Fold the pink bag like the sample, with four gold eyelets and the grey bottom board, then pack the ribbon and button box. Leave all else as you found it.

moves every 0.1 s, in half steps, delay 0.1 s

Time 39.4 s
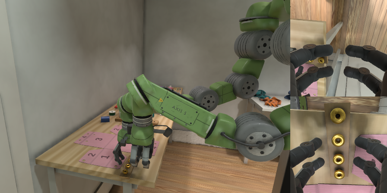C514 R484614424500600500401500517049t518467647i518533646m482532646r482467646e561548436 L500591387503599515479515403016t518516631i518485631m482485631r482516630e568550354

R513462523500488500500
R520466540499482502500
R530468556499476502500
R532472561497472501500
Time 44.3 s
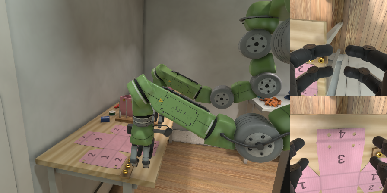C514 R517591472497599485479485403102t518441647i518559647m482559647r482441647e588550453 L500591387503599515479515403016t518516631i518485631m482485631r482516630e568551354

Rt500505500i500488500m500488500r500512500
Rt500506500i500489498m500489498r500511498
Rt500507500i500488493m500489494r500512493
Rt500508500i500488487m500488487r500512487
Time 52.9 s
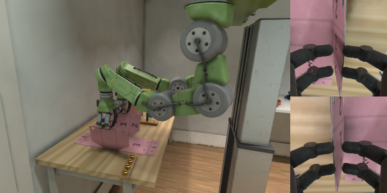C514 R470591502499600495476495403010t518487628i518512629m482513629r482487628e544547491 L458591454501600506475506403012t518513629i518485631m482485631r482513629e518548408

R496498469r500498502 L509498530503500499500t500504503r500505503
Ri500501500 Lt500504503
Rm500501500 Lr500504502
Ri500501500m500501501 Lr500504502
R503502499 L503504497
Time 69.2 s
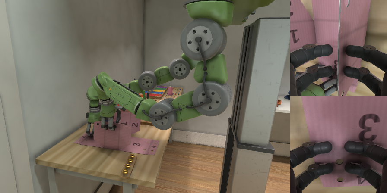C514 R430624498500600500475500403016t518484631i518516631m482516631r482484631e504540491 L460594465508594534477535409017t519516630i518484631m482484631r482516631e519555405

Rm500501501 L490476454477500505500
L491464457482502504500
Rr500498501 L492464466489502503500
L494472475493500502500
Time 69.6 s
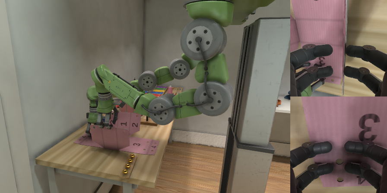C514 R430624498500600500475500403016t518484631i518516631m482516631r482484631e504540491 L458588455505598520475521405017t519516630i518484631m482484631r482516631e518551405

L498484487496500501500
hold
hold
hold
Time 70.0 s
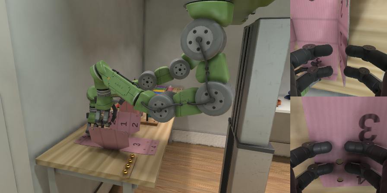C514 R430624498500600500475500403016t518484631i518516631m482516631r482484631e504540491 L457586452504598518475518405017t519516630i518484631m482484631r482516631e518548405

hold
hold
L499500502
Ri500503501
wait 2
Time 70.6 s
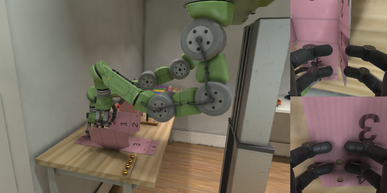C514 R430624498500600500475499403016t518484631i518516631m482516631r482484631e504540491 L457586453504598518475518405017t519516630i518484631m482484631r482516631e518548405

R508506501 L502496501
R508492501e500486500 L502484501e497486503
R506478500e498470499 L502470501e497472503
R504466501t500499501i500499500m500500499r500501500e498464499 L502464501e497466503
R506472500t500502498i500498499m500499499e498472499 L504474499e497474501
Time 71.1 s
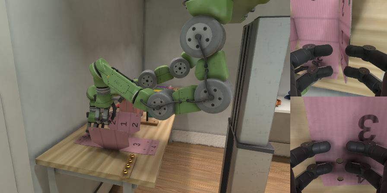C514 R430622498500600499475500403021t518482632i518518631m482517632r482482632e504538491 L457582453505598518475518405017t519516630i518484631m482484631r482516631e518545405

hold
Rr500501499 L503498499
hold
hold
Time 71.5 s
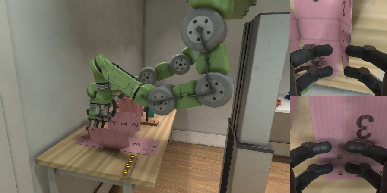C514 R431619498500600499475500403017t518483631i518517631m482516631r482484631e504534491 L457579453505598518475518405017t519516630i518484631m482484631r482516631e518542405

hold
Lt500501502i500499501m500499501r500501501
Lt500510510i500489509m500489509r500511509
Lt500528516i500469517m500469517r500531517
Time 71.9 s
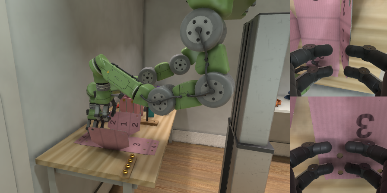C514 R430619498500600499475499403017t518483630i518517631m482516631r482484630e504534491 L457579453505598518475518405017t519517631i518484631m482484631r482516631e518542405

Lt500544515i500452515m500452515r500548515
Lt500542507i500455506m500455506r500545506
hold
Lt500515497i500487497m500487497r500513497
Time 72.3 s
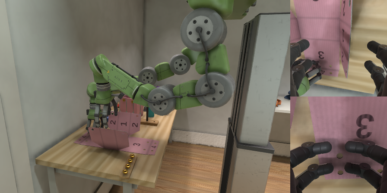C514 R430619498500600499475499403017t518483630i518517631m482516631r482484630e504534491 L457579453504598518475518405090t519552649i518446649m482447649r482554649e518542405

Lt500507498i500495499m500495499
hold
Lt500502500r500501500
Rt500499501i500501501m500501501r500499501
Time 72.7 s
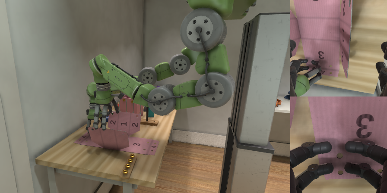C514 R430619498500600499475499403017t518483630i518517631m482516631r482484630e504534491 L457579453504598518475518405126t519574646i518426646m482426647r482573646e518542405

Rt500491508i500510509m500510509r500489509
Rt500472516i500530517m500531517r500469517 Lt500499500
Rt500455516i500548515m500548515r500452515
Rt500458508i500545506m500545506r500455506
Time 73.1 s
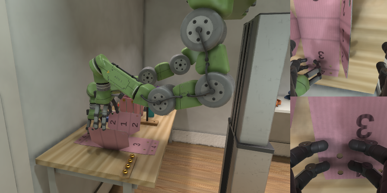C514 R430619498500600499475499403039t518473640i518528640m482527641r482473640e504534491 L457579453505598518475518405126t519575647i518426647m482426647r482574647e518542405

hold
Rt500485498i500513498m500513498r500487498
Rt500493498
hold
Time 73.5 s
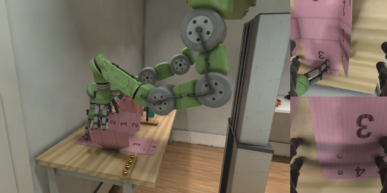C514 R430619498500600499475499403126t519430648i518572647m482572647r482428647e504534491 L457579453504598518475518405126t519574647i518426647m482426647r482574647e518542405

hold
R503478499t500507500i500495500m500496500r500505500 L485496493t500495500i500505500m500504500r500495500
R503454499t500513500i500490500m500490500r500510500 L466494487t500490500i500510500m500510500r500490500
R503432499t500512500i500489500m500489500r500511500 L448494479t500488500i500511500m500511500r500489500
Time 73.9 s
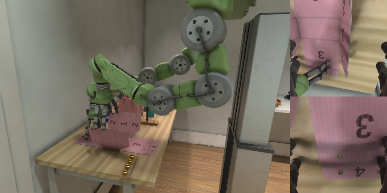C514 R430618498500600499475500403126t519428647i518573647m482573647r482428647e505535491 L456579452504598518475518405126t519572647i518427647m482427647r482573647e517542405

R504420499t500508499i500490499m500490499r500511499 L437494475503502499500t500490500i500511500m500510500r500489500
R503412499t500505500i500490500m500490500r500511500 L427496472504504499500t500493500i500511500m500510500r500489500
R503412499t500504500i500489500m500489500r500511500e500478500 L424498469504504499500t500495500i500511500m500510500r500489500
R502412501t500505500i500488500m500488500r500512500e497476501 L422500468504506499500t500495500i500511500m500510500r500489500
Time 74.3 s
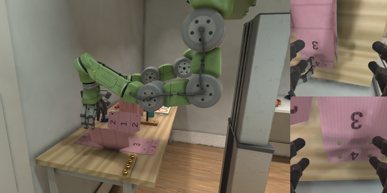C514 R430602497500600500475499403101t519442646i518559647m482559647r482442647e508534491 L442578448506598519473520406101t519559647i518442647m482441647r482558647e507539406

R504418499t500506500i500489500m500489500r500512500e497472503 L423500470506506500500t500494500i500511500m500510500r500489500
R511432497494502500500t500507500i500489500m500489500r500512500e503478505 L423500470506506502500t500493500i500511500m500510500r500489500
R521446494487502502500t500508500i500488500m500488500r500512500e513488511 L423500470506504502500t500492500i500511500m500511500r500489500
R532460492477502505500t500508500i500488500m500488500r500512500e528502518 L423500470504504499500t500492500i500511500m500511500r500488500
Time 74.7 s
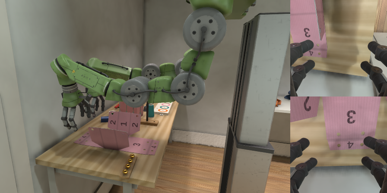C514 R431585497499600498475498403080t519449647i518545647m482545647r482456647e509530491 L425579442509597523470525408081t519551647i518455647m482453647r482545647e493535406

R540470488470504507500t500509500i500489500m500489500r500505500e538510519 L425498471504506499500t500492500i500511500m500511500r500489500
R544480489466504508500t500509500i500495500m500495500r500505500 L427500472506506502500t500492500i500505500m500506500r500495500
R546484488466504508500t500510500i500496500m500496500r500504500 L430500475506504502500t500491500i500505500m500505500r500496500
R547486486466504508500t500501500i500497500m500497500r500503500 L440500478504504501500t500493500i500501500m500501500r500499500
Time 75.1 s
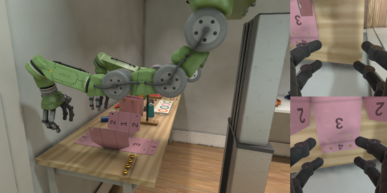C514 R438579494493598480473479406057t518460647i518533647m482533647r482466647e518532494 L409579436511596526466529410059t519541647i518467647m482465647r482533647e477527404

R542488487468504506500t500505499i500489498m500489498r500510498 L455498483t500497499i500509498m500508498r500491498
R528492492478502503500t500504500i500499500m500499500r500501500 L478498491501502503500t500498500i500502500m500503500r500498500
Li500502500m500502500r500498500
Rt500501500i500502500m500502500r500499500 Lt500492499i500507499m500507499r500493499
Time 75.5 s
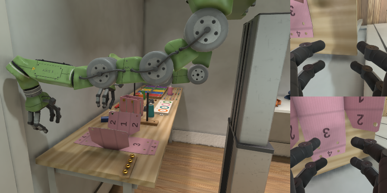C514 R445576491487591461473459413044t518466646i518526646m482526646r482473646e527535497 L399579432513595528464531412047t519535646i518472646m482470646r482528646e468519403

R502500501500500500500t500502500i500502500m500502500r500498500 Lt500498500i500498500m500499500r500502500
Lt500498500
hold
L504498499m500498500
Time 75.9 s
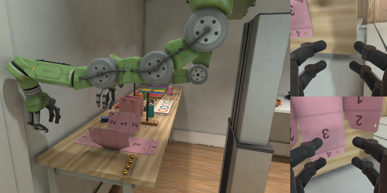C514 R445576491487591460473458413045t518469646i518530646m482530647r482470646e527535497 L398579432512595528464531412043t519531646i518472646m482471646r482528646e468519403

hold
R504496499
R506496502
hold
hold
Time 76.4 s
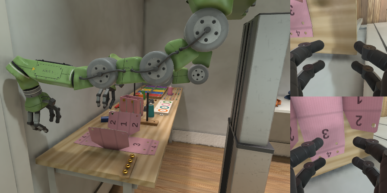C514 R446576491487591460473458413045t518469646i518530647m482530647r482470646e527535497 L398579432512595528464531412045t519531647i518470647m482469647r482530647e468519403

hold
B498498501
B493492503
R504498499 B484482507
B476473511
